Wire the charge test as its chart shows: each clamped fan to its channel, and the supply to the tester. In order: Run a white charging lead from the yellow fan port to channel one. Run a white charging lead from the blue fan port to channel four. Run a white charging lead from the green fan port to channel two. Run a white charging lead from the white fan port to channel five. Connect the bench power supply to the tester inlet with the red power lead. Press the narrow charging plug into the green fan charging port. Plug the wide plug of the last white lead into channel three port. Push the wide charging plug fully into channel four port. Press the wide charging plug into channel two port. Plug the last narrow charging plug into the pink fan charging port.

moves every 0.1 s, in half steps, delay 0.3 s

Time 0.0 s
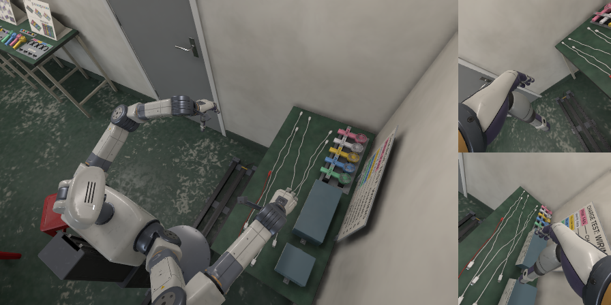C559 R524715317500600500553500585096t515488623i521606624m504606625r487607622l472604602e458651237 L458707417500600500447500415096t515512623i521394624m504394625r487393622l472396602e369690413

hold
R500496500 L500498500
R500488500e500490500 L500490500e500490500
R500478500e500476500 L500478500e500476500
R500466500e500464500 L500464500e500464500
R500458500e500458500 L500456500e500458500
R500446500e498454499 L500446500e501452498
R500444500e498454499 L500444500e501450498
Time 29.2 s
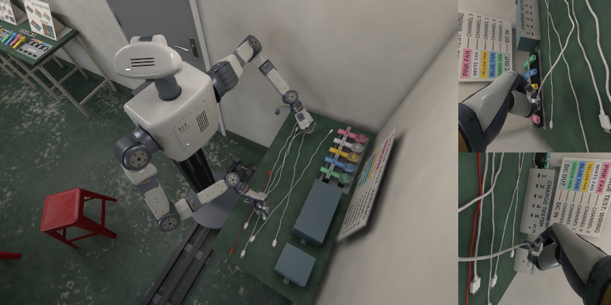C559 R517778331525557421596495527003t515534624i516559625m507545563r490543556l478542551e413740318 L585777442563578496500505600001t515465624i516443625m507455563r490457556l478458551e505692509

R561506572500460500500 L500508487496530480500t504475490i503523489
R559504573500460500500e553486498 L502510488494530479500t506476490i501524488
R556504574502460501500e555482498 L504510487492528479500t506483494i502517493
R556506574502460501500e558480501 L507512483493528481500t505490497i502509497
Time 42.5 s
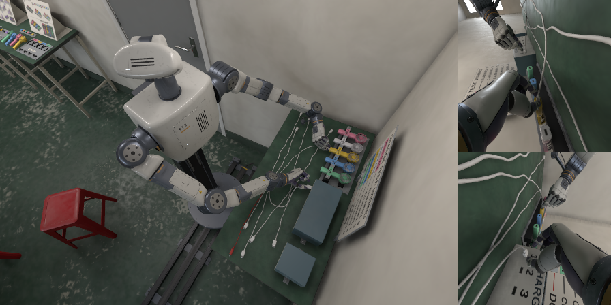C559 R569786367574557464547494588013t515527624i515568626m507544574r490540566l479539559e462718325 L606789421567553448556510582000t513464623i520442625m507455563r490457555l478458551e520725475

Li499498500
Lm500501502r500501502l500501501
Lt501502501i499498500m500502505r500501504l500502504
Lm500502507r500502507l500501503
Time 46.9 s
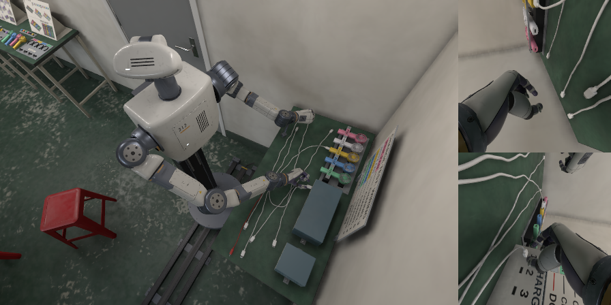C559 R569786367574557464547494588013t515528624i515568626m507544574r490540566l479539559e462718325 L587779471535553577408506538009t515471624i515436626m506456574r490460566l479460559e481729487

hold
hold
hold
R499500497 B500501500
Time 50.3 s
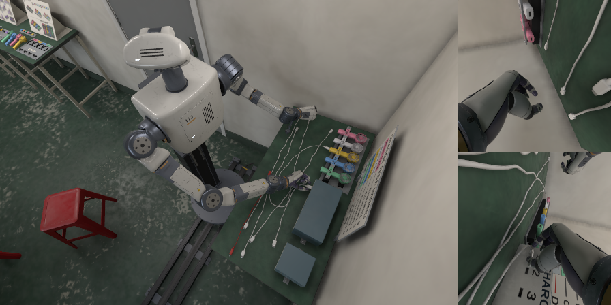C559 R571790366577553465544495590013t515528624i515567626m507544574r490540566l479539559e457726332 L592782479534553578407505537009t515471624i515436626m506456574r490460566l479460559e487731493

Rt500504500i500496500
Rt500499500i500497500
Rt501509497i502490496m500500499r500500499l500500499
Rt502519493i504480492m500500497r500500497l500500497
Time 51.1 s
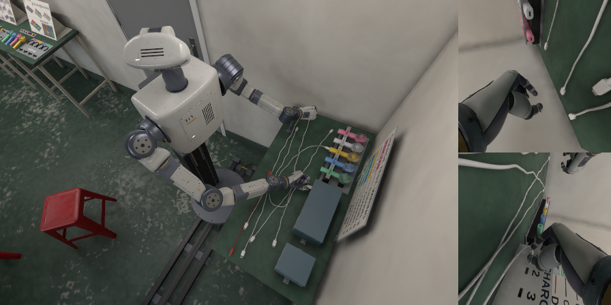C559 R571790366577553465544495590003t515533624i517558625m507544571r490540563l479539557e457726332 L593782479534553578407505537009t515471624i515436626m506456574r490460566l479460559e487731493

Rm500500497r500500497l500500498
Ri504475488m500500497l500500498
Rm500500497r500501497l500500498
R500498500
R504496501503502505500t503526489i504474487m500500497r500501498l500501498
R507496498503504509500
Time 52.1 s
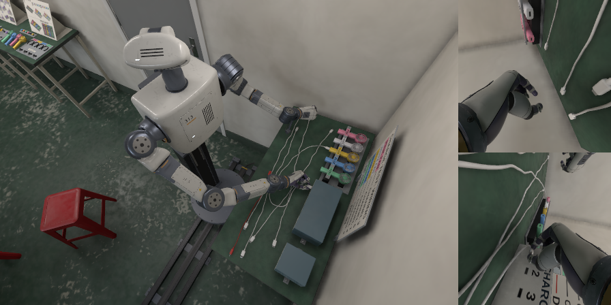C559 R571790366575557465546495589002t516533624i517558625m507544563r490541557l478541551e461721330 L592782479534553578407505537009t515471624i515436626m506456574r490460566l479460559e487731493

Rr500502499
hold
hold
R507500492500502500500t503528488i504472486
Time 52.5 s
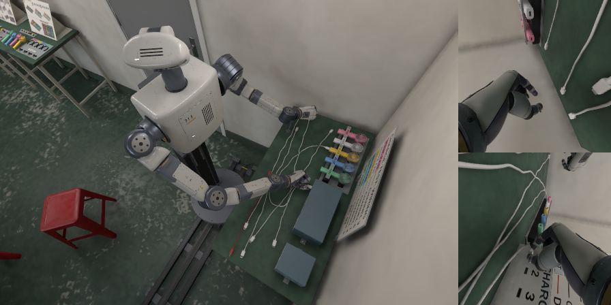C559 R572789366574557464545497589003t516533624i517558625m507545563r490542556l478542551e462721330 L592782479534553578407505537009t515471624i515436626m506456574r490460566l479460559e487731493

R509500490
R512500489
R514500488
R512500489498500499500
hold
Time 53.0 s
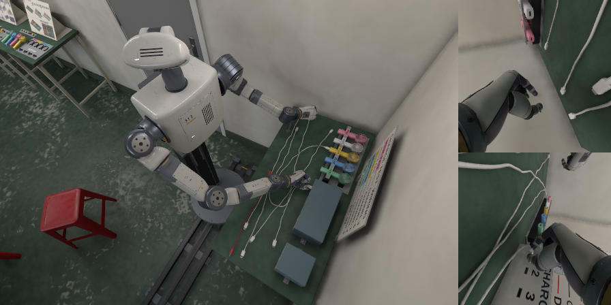C559 R572789366574558464546496589003t517533624i517558625m507545563r490543555l478542551e462720330 L592782479534553578407505537009t515471624i515436626m506456574r490460566l479460559e487731493

hold
R504500493t501515495i502485494
R501500498500500500500t499500500i500499500
R500500500t500498500i500502500
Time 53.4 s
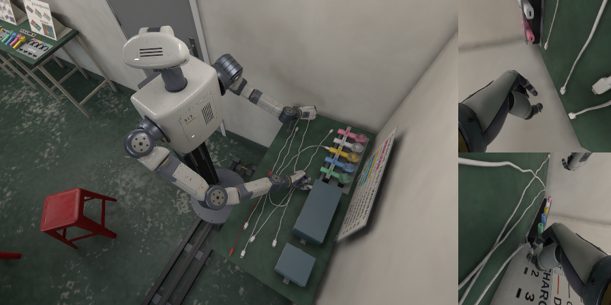C559 R572789366574557465545497589003t517534624i517558625m507545563r490543555l478542551e463720330 L592782479534553577407505537009t515471624i515436626m506456574r490460566l479460559e487731493

Rt500496500i500504500
Rt500496500i500504500
R500498500
R497486503t499499500i499502500m500499503r500499502l500499501
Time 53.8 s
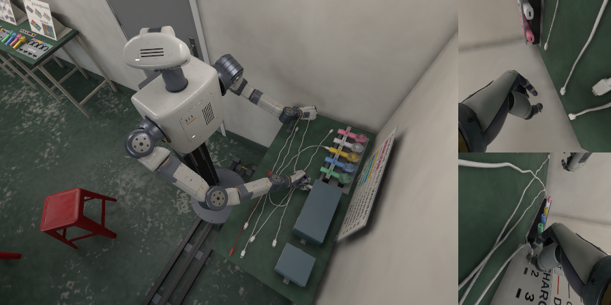C559 R572789366574557465545497589006t517531624i517560626m507545563r490543555l478542551e463720330 L592782479534553578407505537009t515471624i515436626m506456574r490460566l479460559e487731493

R492472504i499502500m500499507r500496504l501497503e500486473
R480458510m500498507r500499505l500499504e494482458
R463452518501502498500t499500501i499501500m500500505r500499503l500499503e483486453
R443452520501508498500m499501504r500500506l501499506e471494451
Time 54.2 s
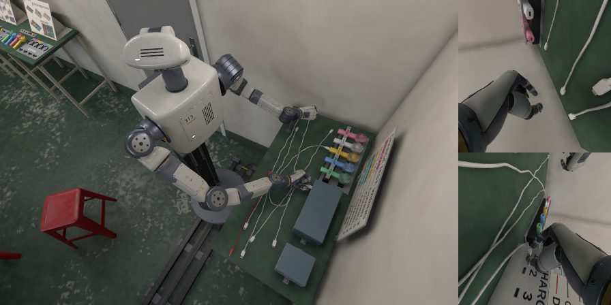C559 R572787366574557465545497589011t517528624i516564626m507544564r490543557l478541551e463719329 L592782479534553578407505537009t515471624i515436626m506456574r490460566l479460559e487731493

R429460511500514500500m499501503e459504456
R433472487499524502500t499500500r500500504
R446484464500534500500m500500502r500500502
R455494448500540500500
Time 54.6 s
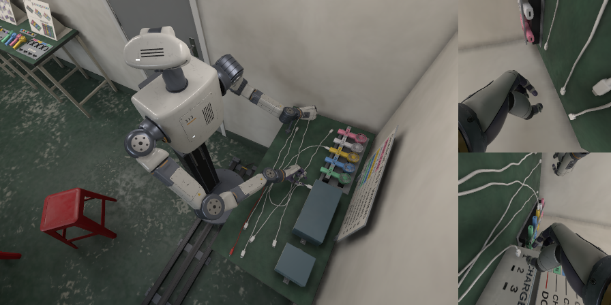C559 R561777369572557461550496587012t516528625i515566626m506544572r490540564l479539558e458717317 L592782479534553578407505537009t515471624i515436626m506456574r490460566l479460559e487731493

R463496444500540500500
R466496441500540500500e468520496
R466498441501540498500e473518498
R469500440499540497500
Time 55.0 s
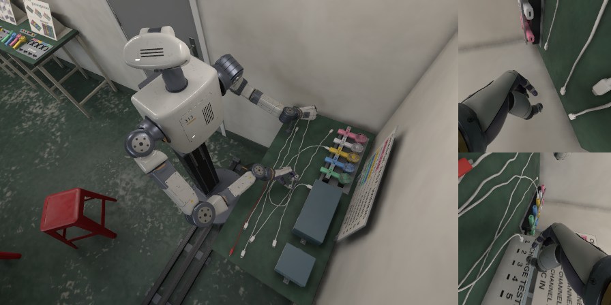C559 R552775361562557447567496574011t515528625i515566626m506544574r490540566l479539559e451720314 L592782479534553578407505537009t515471624i515436626m506456574r490460566l479460559e487731493

R469502438498540499500
R472500437500538500500
R472500437500540500500
R472502437500540500500
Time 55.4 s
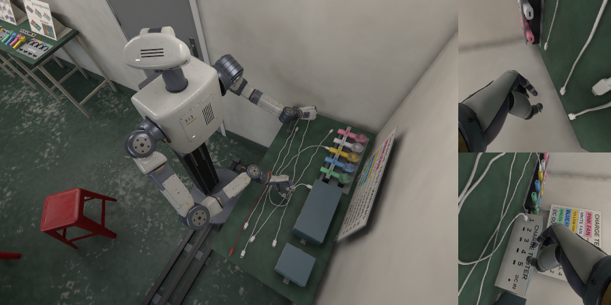C559 R544775349546557432585495553012t515528625i515566626m506544574r490540566l479539559e444724314 L592782479534553578407505537009t515471624i515436626m506456574r490460566l479460559e487731493

R474502437498540499500e492506506
R474502435498538499500
R474502435500538500500
R472504435500540500500
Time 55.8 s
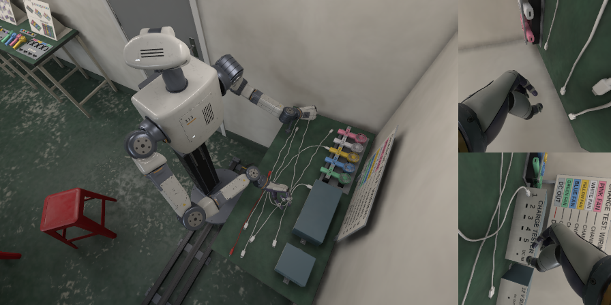C559 R537775333523557421597495524012t515528625i515566626m506544574r490540566l479539559e440728315 L592782479534553578407505537009t515471624i515436626m506456574r490460566l479460559e487731493

R475502433500540500500
R475504433500540500500
R477506434500538500500e506498502
R479506439498536499500e514492496
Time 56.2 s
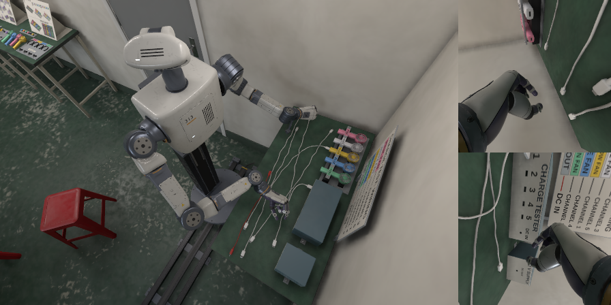C559 R531776320501558418600495497012t515528625i515566626m506544574r490540566l479539559e438729316 L592782479534553578407505537009t515471624i515436626m506456574r490460566l479460559e487731493

R482506444498532499500e516492497
R485512453499526502500
R491516462500520500500
R500522475500512500500
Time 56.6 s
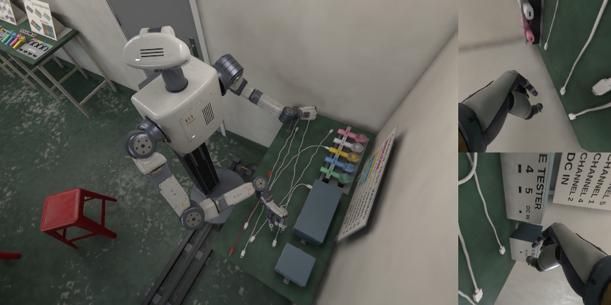C559 R526777309483557420597494475012t515528625i515566626m506544574r490540566l479539559e439728316 L592782479534553578407505537009t515471624i515436626m506456574r490460566l479460559e487731493

R504524487
R506516495
R503506499
hold
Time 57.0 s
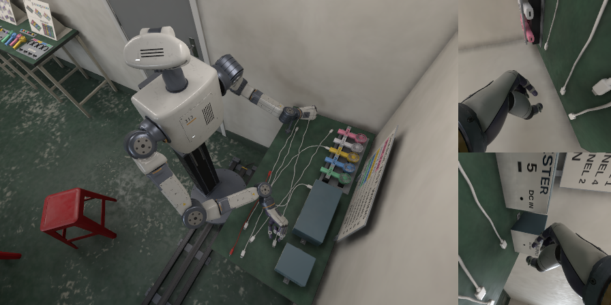C559 R524780302473557423593495463012t515528625i515566626m506544574r490540566l479539559e441728317 L592782479534553578407505537009t515471624i515436626m506456574r490460566l479460559e487731493

hold
hold
R500514500 L503514499
R500530500 L503530497
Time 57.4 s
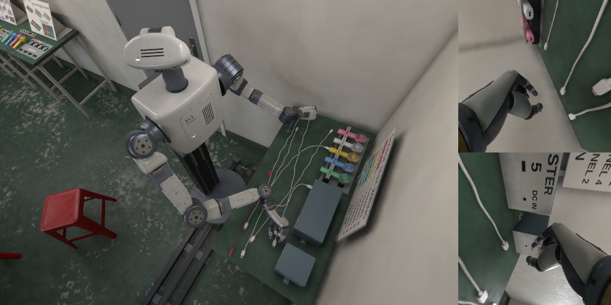C559 R525782301473557423593495463012t515528625i515566626m506544574r490540566l479539559e442728318 L592782479534553578407505537009t515471624i515436626m506456574r490460566l479460559e487731493

R499550502 L503550497
R500562500 L503560497500502500500
R500562500 L503560497
R500550500 L501550498
R499538502 L500538500
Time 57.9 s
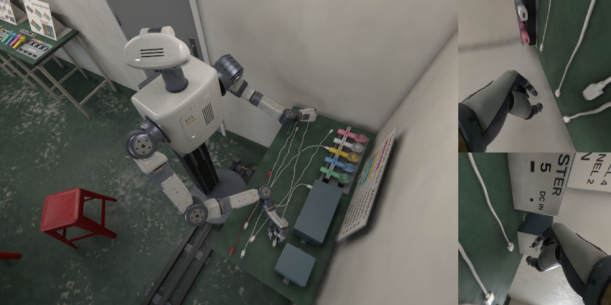C559 R525789301472557423593495463012t515528625i515566626m506544574r490540566l479539559e443730322 L593789479534553578407505537009t515471624i515436626m506456574r490460566l479460559e488734489

R500526500 L500524500
R502512501 L500512500
hold
hold
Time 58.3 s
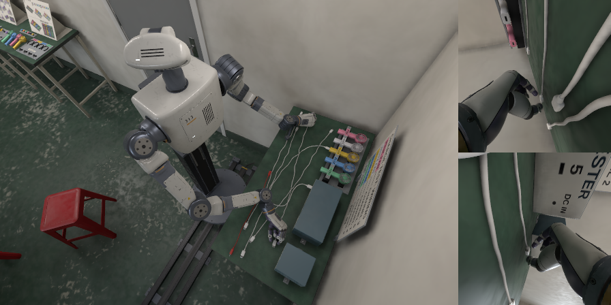C559 R525798301472557423593495463012t515528625i515566626m506544574r490540566l479539559e445731326 L593798478535553577408505538009t515471624i515436626m506456574r490460566l479460559e489735486

Lt501500500
Rt502500500
Rt501506500i500494500 Lt501495500i500506500
L500502500
R500502500t501506500i500494500 Li501506500
Rt501506500i501494500 Lt501495500i501506500
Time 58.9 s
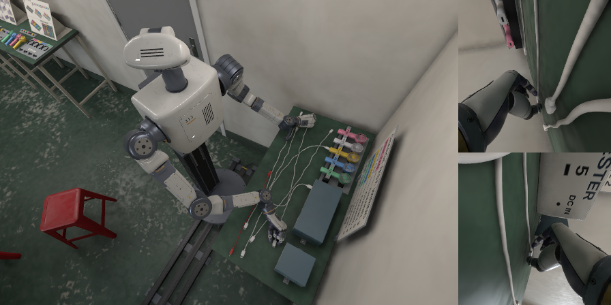C559 R525799302473557423593495463011t514528624i515565626m506544574r490540566l479539559e445732327 L593799478535553577408505538009t514470624i515436626m506456574r490460566l479460559e489736485

Rt502506498i501493498 Li500501500
Rt503516494i503484493m500500498r500500498l500501498 Lt502494498i501507497
Rt504525489i505475488m500500497r500500497l500500497 Lt503485494i503517493m500500497r500500498l500500498
Rt503521492i503482492m500500497l501500497 Lt504477491i505524489r500500497
